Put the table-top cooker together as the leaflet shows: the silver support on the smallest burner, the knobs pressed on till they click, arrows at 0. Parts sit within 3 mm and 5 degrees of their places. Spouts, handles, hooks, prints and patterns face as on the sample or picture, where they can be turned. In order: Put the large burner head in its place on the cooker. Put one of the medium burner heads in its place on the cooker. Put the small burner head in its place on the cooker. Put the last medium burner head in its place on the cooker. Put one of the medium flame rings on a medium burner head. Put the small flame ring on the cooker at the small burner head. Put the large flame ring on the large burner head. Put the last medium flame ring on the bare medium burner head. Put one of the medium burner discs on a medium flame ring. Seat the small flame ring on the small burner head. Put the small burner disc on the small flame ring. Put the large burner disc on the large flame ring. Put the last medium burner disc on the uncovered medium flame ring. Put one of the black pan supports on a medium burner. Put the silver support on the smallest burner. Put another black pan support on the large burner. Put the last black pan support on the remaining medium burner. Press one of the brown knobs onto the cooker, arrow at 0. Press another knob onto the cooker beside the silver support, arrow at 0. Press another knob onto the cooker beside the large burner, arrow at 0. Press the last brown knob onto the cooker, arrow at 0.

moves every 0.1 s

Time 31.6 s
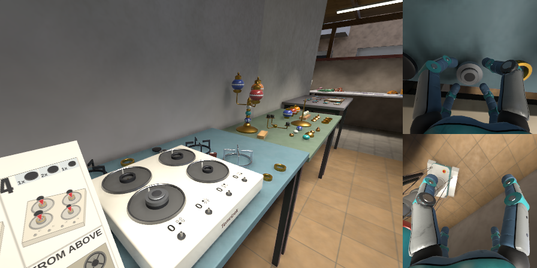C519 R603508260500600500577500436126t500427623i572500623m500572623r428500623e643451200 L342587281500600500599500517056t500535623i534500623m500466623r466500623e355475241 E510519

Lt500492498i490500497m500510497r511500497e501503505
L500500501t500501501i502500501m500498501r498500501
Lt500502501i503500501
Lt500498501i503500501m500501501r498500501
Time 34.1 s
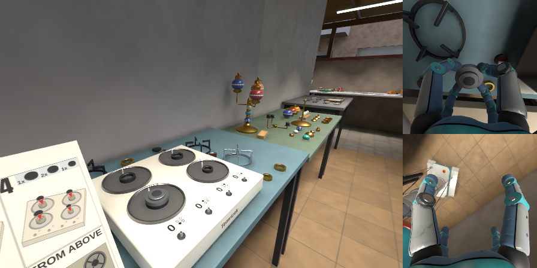C519 R603508260500600500577500436126t500427623i572500623m500572623r428500623e643451200 L366568302500600500599500516039t500525622i527500621m500472622r474500621e357468245 E510519

L540494533
L541495534500501499500i459499471m500545465r541499472
L541495534i459499471r541499472
L540494533501501500500i459499471r541499472
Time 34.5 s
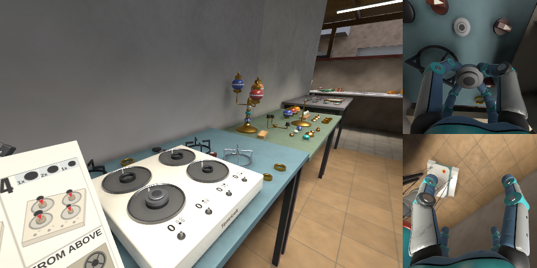C519 R603508260500600500577500436126t500427623i572500623m500572623r428500623e643451200 L384566317500600500599500514039t500525622i527500621m500472622r474500621e360477256 E510519

L539494533i459499471r541499472
L540494533500502500500i459498471r541498472
L541494533i459498471r541498472
L541495533i459498471r541498472e527513534
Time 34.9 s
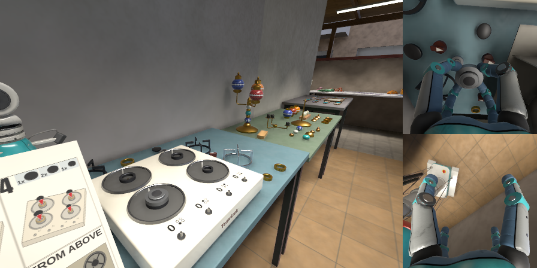C519 R603508260500600500577500436126t500427623i572500623m500572623r428500623e643451199 L402564332500600500599500512039t500525622i527500621m500472622r474500621e368486270 E510519

L541495532501501500500i459498471r540498472
L541494532i459498471r540498472
L541495531500501500500i459498471r540498472
L542495530500501500500i459498471r540498472
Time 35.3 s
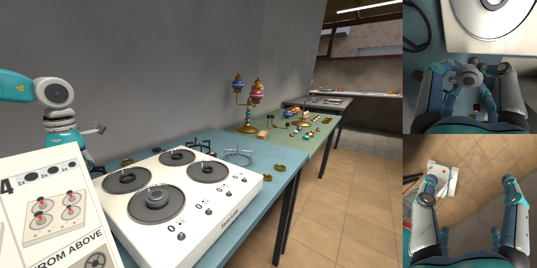C519 R603508260500600500577500436126t500427623i572500623m500572623r428500623e643451200 L420563346500600500599500511039t500525622i527500621m500472622r474500621e383491284 E510519

L543495529t500469480i459498471r540498472
L543496529501501500500i459498471r540498472
L542499527i459498470m500545464r540498471
L535506523500501500500i459498470r540498471
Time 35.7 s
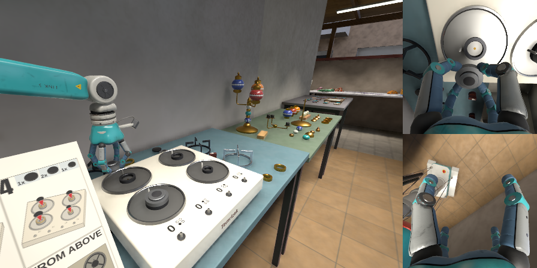C519 R603508260500600500577500436126t500427623i572500623m500572623r428500623e643451199 L439563359500600500600500510039t500525622i527500621m500472622r474500621e403494295 E510519

L526511517500501500500i459498471r540498472
L514508508i459498471r540498472
Li459498471r540497472
Li459497471r540497472
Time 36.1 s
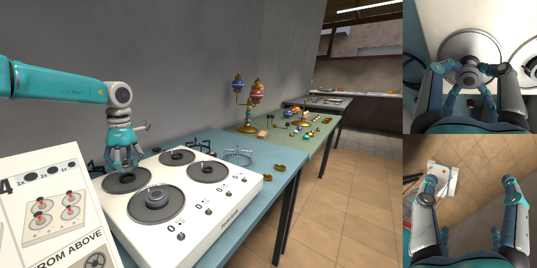C519 R603508260500600500577500436126t500427623i572500623m500572623r428500623e643451200 L444566362500600500600500509039t500525622i527500621m500472622r474500621e414496298 E510519

Li459497471r540497472
L500500500i459497471r540497472
L501505500i459497470r540497471
L501510499i459497470r540497471
